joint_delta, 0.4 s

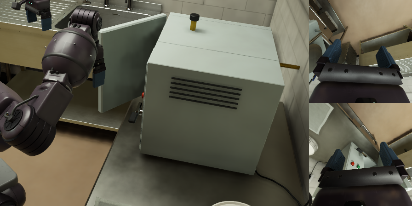R joints -55 90 106 122 -58 115 -149, 330 -471 1256, 0 0 -100, 0 100 0, 94. L joints 125 49 -66 114 -60 97 -84, 459 0 1239, 0 0 -100, 0 100 0, 94. Torso joints 185. Camera -255 -1223 1808, 64 52 -56, 67 -73 9

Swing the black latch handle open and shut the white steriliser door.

R518492462528454462505460 L500500500499500500500500
